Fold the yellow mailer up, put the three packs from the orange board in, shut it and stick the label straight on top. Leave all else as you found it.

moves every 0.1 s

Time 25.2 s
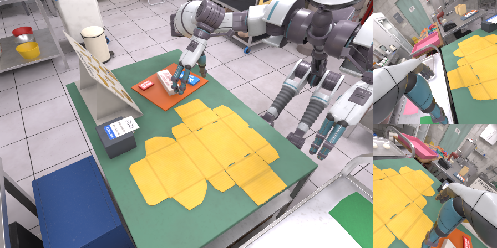C546 R503644445500600501429501429119t521486652i530630654m506630655e493639564 L598630360500600500570500572119t522514652i530370654m506370654e716626348

hold
R500498500 L500499500
R500495500e501497500 L500495500e497501500
R500490500e501493500 L500490500e495500500
R500486501e502487500 L500485501e494496500
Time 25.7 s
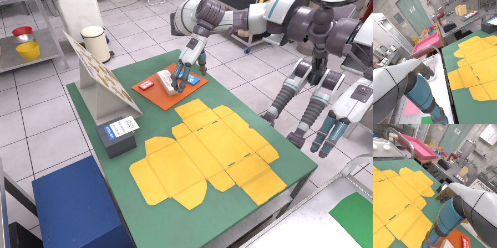C546 R503640445500600501429501429119t521486652i530630654m506630655e493637564 L598627360500600500570500572119t522514652i530370654m506370654e714626348

R501482501e502484500 L501482501e495492501
R500477500e502479500 L501477500e495487501
R500474500e502477499 L500474500e494485501
R500471500e501477498 L499471500e492484500
R500473500e501477499 L500473500499500500500e494483501
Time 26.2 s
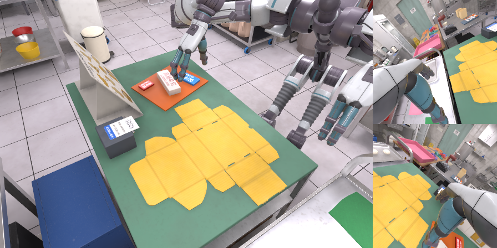C546 R503627446500600500429501429119t521486652i530630654m506630655e494626563 L598613360500600500570500572119t522514652i530370654m506370654e711619348

R500477500e502478500 L500477500e496484501
R501477500499500501500e502478500 L500477500e496483501
R500477500e502479500 L500477500e497482501
R500479500e502480501 L500480500e498483502
R500479500e502478501 L500479500e499482502
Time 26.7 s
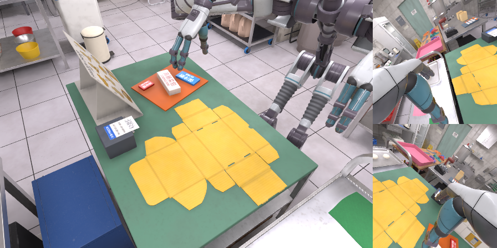C546 R503615446499600500429499429119t521486652i530630654m506630655e495615563 L598602360500600499570500571119t522514652i530370654m506370654e709610349

R500477500e502476500 L500476500e498481502
R500476500e502476500 L500475500e498481502
R500475500e502475501 L500475501500500501500e498480502
R500478500e502477502 L500479501e500481502
R500480500e502479502 L500481500e500482502
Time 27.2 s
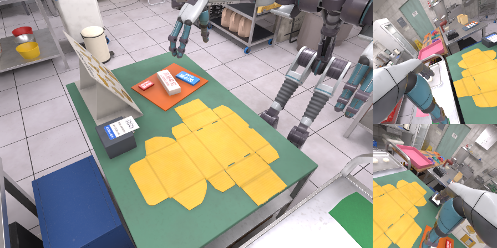C546 R503603446500600500429499429119t521486652i530630654m506630655e496603563 L598590360499600500570501571119t522514652i530370654m506370654e709600350

R500480500e503480501 L500480500e499482502
R500479500e503478502 L500480500e500481503
R500478500e503477503 L500478500e500480503
R501479501e504477503 L501479500e500480504
R501479500e504476504 L501478501499500500500e501479505
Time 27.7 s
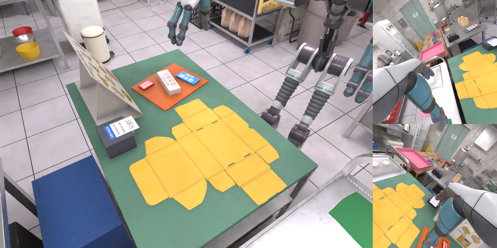C546 R503592446500600500429500429119t521486652i530630654m506630655e497591564 L599579360499600500570501571119t522514652i530370654m506370654e708590351

R500477500e505473504 L500477501e502477505
R500475500e505472504 L500476501e502476506
R500476500e506472505 L500477500e502477506
R500479500e507474506 L500479500e503478507
R501479500e507474506 L500479500e503478508
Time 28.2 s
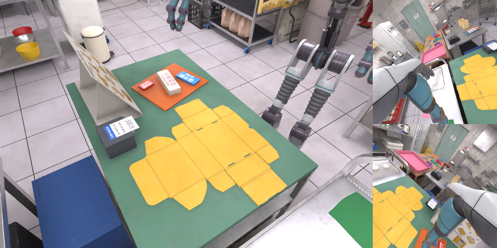C546 R503580446500600500429500429119t521486652i530630654m506630655e500577566 L599567360499600499570501571119t522514652i530370654m506370654e709578355

R501480500e508474506 L500480500e502480509
R500484500e509475507 L500484500e503482510
R499491500e510479508 L499490499501500500500e505484511
R499496499e508486505 Le502492509
R499501499501500499500 L498501498500500499500
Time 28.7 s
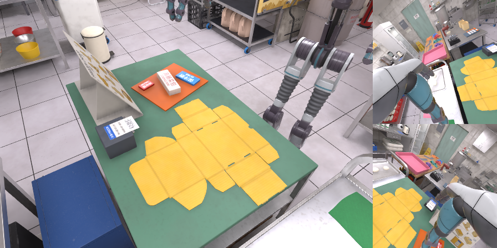C546 R503574446500600500429500429119t521486652i530630654m506630655e505565569 L598560360499600500570500571119t522514652i530370654m506370654e711569360

R499505499 L498505499
L499500499500500500500
L500495500
hold
hold
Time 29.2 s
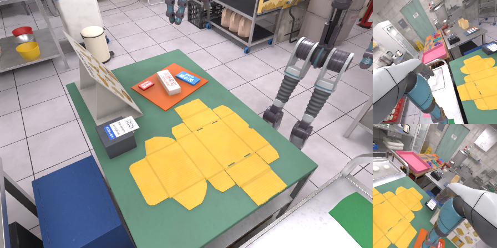C546 R503575445501600501429501429119t521486652i530630654m506630655e505565569 L598562360500600500570500571119t522514652i530370654m506370654e711570360

B500502499
B502506495
B505512490
B508518485
B510524480
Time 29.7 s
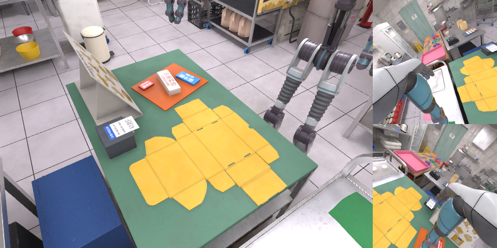C546 R503575446501600501427501431119t521486652i530630654m506630655e508565568 L596561358500600500572500570119t522514652i530370654m506370654e708570354

B512528476
B514532473
B515534472
B515536470
B516536469
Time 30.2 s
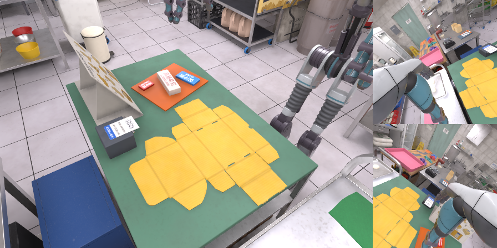C546 R503575444501600501420501439119t521486652i530630654m506630655e520565566 L586562346500600500579500561119t522514652i530370654m506370654e699570334

B516536470
B515534471
B513532473
R500500501 B512528476
B510524481
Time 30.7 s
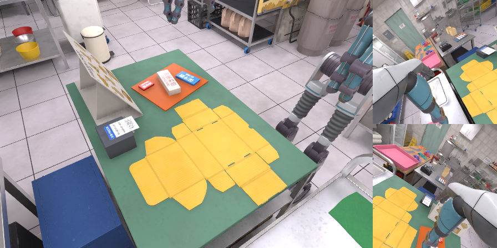C546 R503575443501600501415501448119t521486652i530630654m506630655e533565563 L576562337500600500585500553119t522514652i530370654m506370654e686570313

B508518485
B505512489
B502506494
hold
hold
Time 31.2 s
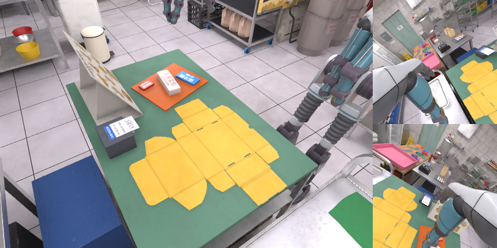C546 R503575443501600501413501450119t521486652i530630654m506630655e537565562 L573562336500600500586500551119t522514652i530370654m506370654e682570307

hold
hold
hold
Rt501500500i500501500
Rt525515503i501509497m500505500
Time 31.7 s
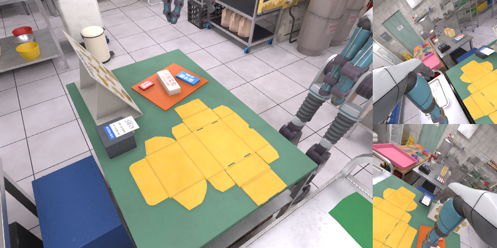C546 R503575443501600501414501450119t522487652i530630654m506630655e537565562 L573562336500600500586500551119t522514652i530370654m506370654e682570307

Rt562551494i503527486m500517496
Rt573587472i506538476m500535490
Rt543607448i506536472m501545480
Rt496594446m501534482
Rt475557465i502511489m501519486
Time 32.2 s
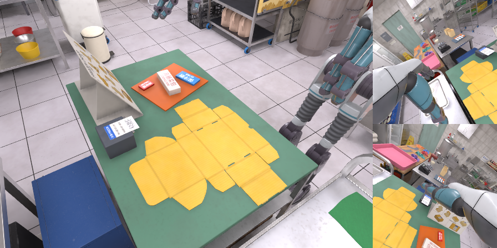C546 R503575443501600501413501450043t593612599i536671628m506681635e537565562 L573562336500600500586500551119t522514652i530370654m506370654e682570307

Rt479523487i501504495m500507493
Rt491501503i496487511m499490507
Rt495483512i489451529m499442524
Rt485466516i490414528m500389501
Rt471451508i494416514m502392460
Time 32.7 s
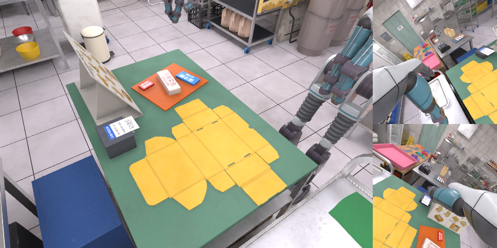C546 R503575443501600501413501450000t566601609i525606659m505595648e537565562 L573561336500600500586500551119t522514652i530370654m506370654e682570307

Rt460448493i499438499m503432440
Rt471464494
Rt484481494
Rt491496495i501497499m500499495
Rt498499497m500500498 Lt501500500i500499500
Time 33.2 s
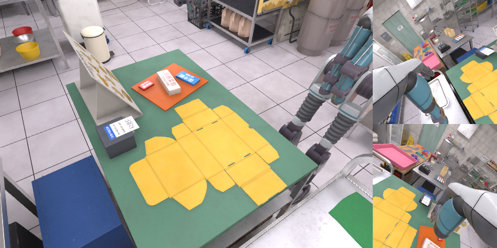C546 R503575443501600501414501450000t533554604i526562654m508554594e537565562 L573561336500600500586500551119t522514652i530370654m506370654e682570307

Rt498500498 Lt525485503i501492497m500495500
Rt498500497 Lt562449494i504473486m500483497
Lt573413472i506462476m500465490
Rt499502497 Lt543393448i506464473m500455480
Rt499502497 Lt496406446i504479482m501461476
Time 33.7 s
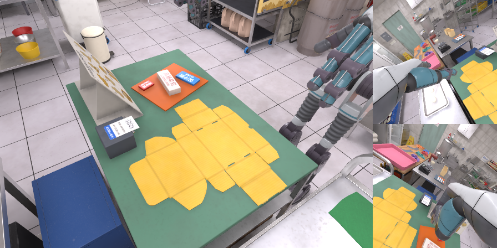C546 R503575443501600501413501450000t531552602i526559653m508554593e537565562 L573561336500600500586500551065t602414617i536331629m506327640e682570307

Lt475442465m501481486
Lt479476487i500498498m500494494
Lt491499503i495514513m499513510
Lt493518513i488552532m499560525
Lt484536516i489590532m500612500
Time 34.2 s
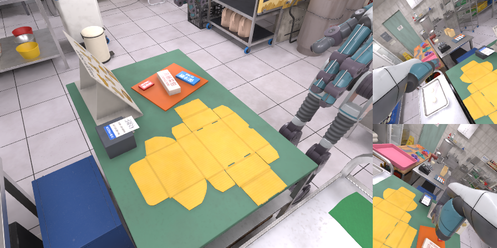C546 R503575443501600501414501450000t530553601i526559653m508554593e537565562 L573561336500600500586500551010t573386604i528357648m505354652e682570307

Lt470550508i495590517m502609458
Lt461551493i500564500m504567440
Lt472535492
Lt483519493m501504486
Li501506498m500501496
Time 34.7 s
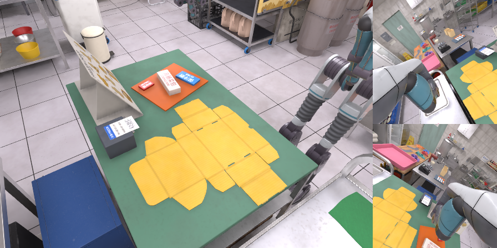C546 R503575443501600501414501450000t530553601i526559653m508554593e537565562 L573561336500600500586500551000t533443602i526437654m509446595e682570307

Lt497502497i501507498m500500498
Lt498502499e507489498
Li500502499e513480496
Li500499500e515476496
Le514477496
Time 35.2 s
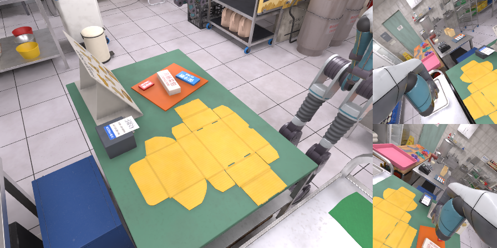C546 R503575443501600501413501450000t530553601i526559653m508554593e537565562 L573562336500600500586500551000t530446600i526441653m509446593e685563306

Le514477497
Le513478498
Le513478499
Le512479499
Le511480500
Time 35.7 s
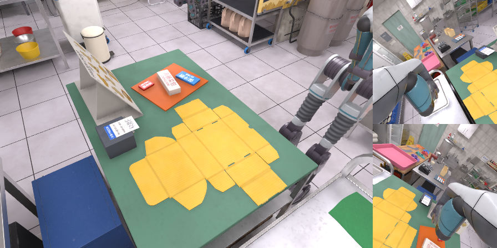C546 R503575443501600501414501450000t530553601i526559653m508554593e537565562 L573562336500600500586500551000t530446600i526441653m509446593e692551304

Le508485500
hold
hold
hold
hold
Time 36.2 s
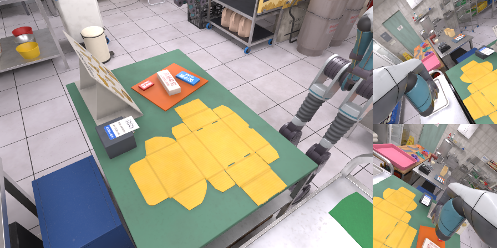C546 R503575443501600501413501450000t530553601i526559653m508554593e537565562 L573561336500600500586500551000t530447600i526441653m509446593e694548304

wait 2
R501501499499500499500
R502503495498500498500
R504505491495501496500
R507507487493502493500e501504500
R509508484491502491500e501504501
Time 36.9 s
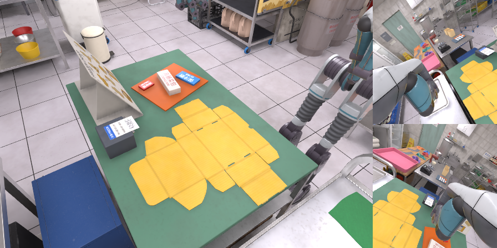C546 R505577439506600494413503451000t530553601i526559653m508554593e537567561 L573562336500600500586500551000t530447600i526441653m509446593e694548304

R511509480489502489500e501506500
R514511476486503486500e501510500
R516509473484505483500e502511500
R518508471483506480500e502512500
R519506469481507477500e503513501
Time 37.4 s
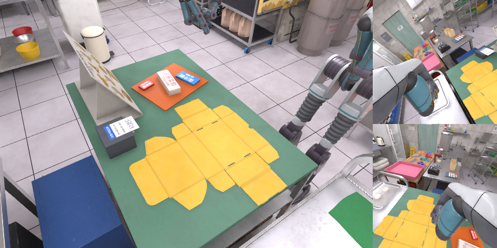C546 R513581425530590469412514455000t530553601i526559653m508554593e537571561 L573561336500600500586500551000t530447600i526441653m509446593e694548304

R520504469480509474500e503515501
R519500469479511470500e504516502
R517497469479512466500e504518502
R513493471479513463500e505519502 L500500500
R507491473479515460500e506520502
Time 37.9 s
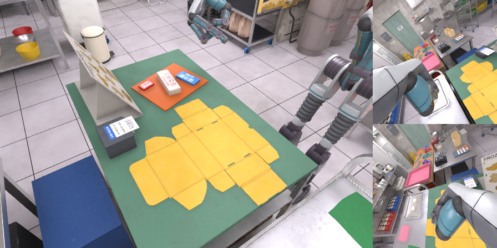C546 R523579407558546433420546462000t530553601i526559653m508554593e539579560 L573562336500600500586500551000t530447600i526441653m509446593e694548304

R500488476479516457500e507520503
R493487480479517453500e508521503
R484488485480518450500e508522503
R479487487481517448500e507522500
R480486487481514446500e506522496
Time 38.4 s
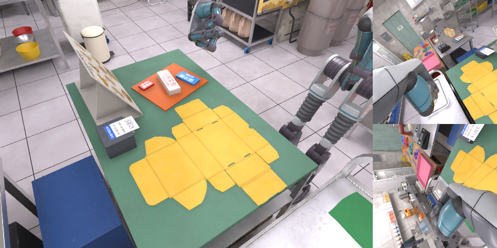C546 R517569396540471413463582456000t530553601i526559653m508554593e542590561 L573562336500600500586500551000t530447600i526441653m509446593e694548304

R479486488482512444500e505521492
R475491490483511442500e505521491
R471499492484510441500
R469507495484509440500
R468515497484509440500
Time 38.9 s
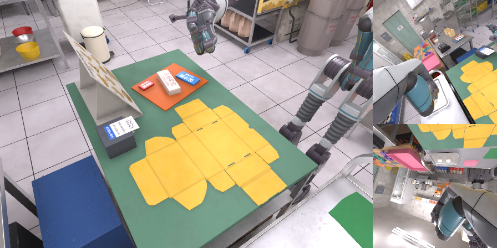C546 R501565392469438428534563431000t530553601i526559653m508554593e544600556 L573561336500600500586500551000t530447600i526441653m509446593e694548304

R468524498484508441500
R470533499484508442500
R474541500485508444500
R479545500486508446500e507518491
R484549500486508447500e507517491
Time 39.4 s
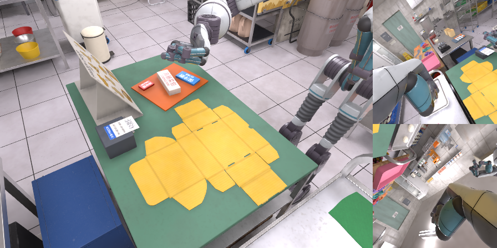C546 R483585393415484451551489415000t530553601i526559653m508554593e548611550 L573561336500600500586500551000t530447600i526441653m509446593e694548304

R489552501486509449500e508517491
R494554501487510452500e509517491
R498552502488510456500e508516492
R503551501490510458500e508515492
R507549502491510461500e508514493
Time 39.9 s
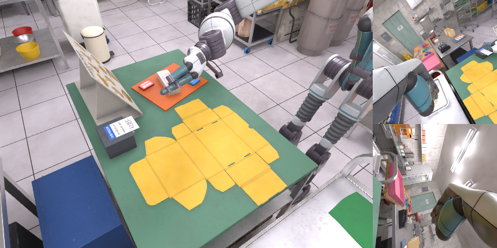C546 R481616394420547462504441419000t530553601i526559653m508554593e552619546 L573562336500600500586500551000t530447600i526441653m509446593e694548304

R509543501492510465500e507512493
R511542502493510469500e506511494
R512538502494510472500e506510495
R512531501495509476500e505508495
R512526501496507479500e504506495
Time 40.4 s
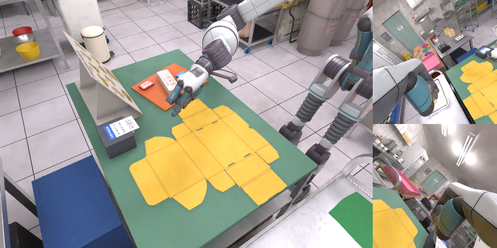C546 R488637395449578464457441432000t530553601i526559653m508554593e555625543 L573561336500600500586500551000t530447600i526441653m509446593e694548304

R511524501498506483500e504506497
R508518501498505487500e503505497
R506511501499504490500e501503498
R504507501500503494500e501501499
R502503500
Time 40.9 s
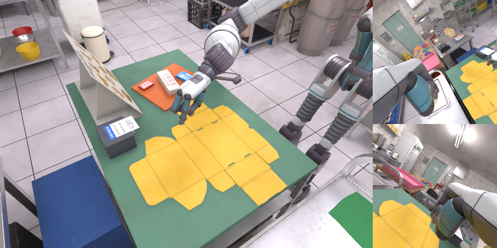C546 R493647395464586465439450439000t530553601i526559653m508554593e557627542 L573562336500600500586500551000t530447600i526441653m509446593e694548304

hold
hold
hold
hold
hold
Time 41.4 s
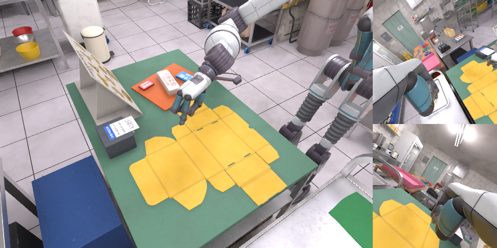C546 R493647395464587465439450439000t530553601i526559653m508554593e557627542 L573561336500600500586500551000t530447600i526441653m509446593e694548304

R500502500 L499508502500504501500
R500505500 L498518504500508502500
R500508500 L497530505501513503500
R500510500 L496535507501516505500
R500513500499500499500 L495539508501518505500
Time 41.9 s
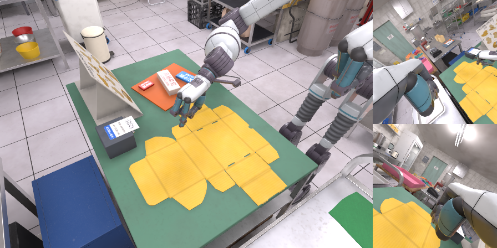C546 R493650396464587465439450439000t530553601i526559653m508554593e558628542 L571574339495600501594504533000t530447600i526441653m509446593e699553304

R501516500 L495540508502519505500
R500517500500500500500 L495540508502519506500e520515502
R499517500 L495540507502518506500
R500518500 L495540507502518506500
R500519500 L494540507502518506500
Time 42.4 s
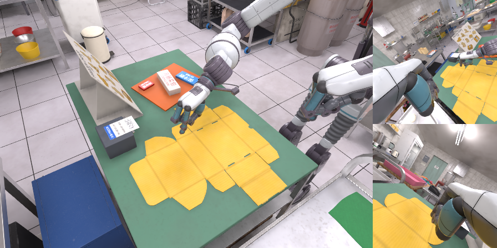C546 R493660396465587465438450439000t530553601i526559653m508554593e561632541 L568595343488599506599512500000t530447600i526441653m509446593e707562305

R500518500 L494540508502518506500
R500516500 L494540508502518505500
R500517500e504505499 L494541507501518505500
R500517500 L494541508501519506500e497515502
R500517500 L494541507502519506500
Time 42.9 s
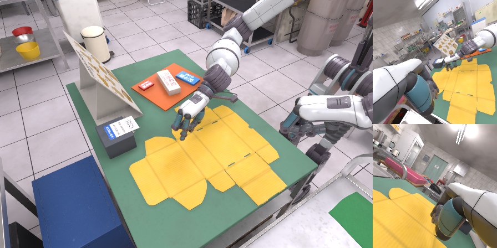C546 R493669395465587465438450439000t530553601i526559653m508554593e564635540 L565616348482597513592522468000t530447600i526441653m509446593e708571306

R500516500 L494539507502518505500
R500515500 L494541507501518505500
R500513500 L493540508501518505500
R500510500 L494540507501518505500
R500507500 L494540508501518505500e481528507
